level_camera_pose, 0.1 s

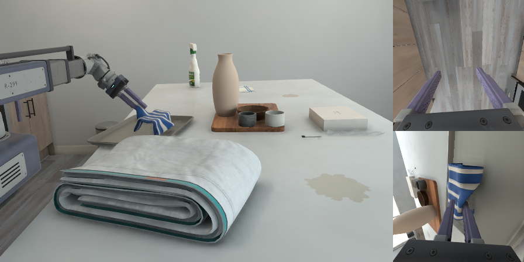R -214 286 1334, 71 70 -6, -68 71 19, 16. L -826 358 1553, 0 100 0, -100 0 4, 80. Camera 377, -1 28 96, 100 4 0
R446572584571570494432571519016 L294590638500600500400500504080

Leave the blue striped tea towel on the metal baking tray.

R442578585558582498421557522000
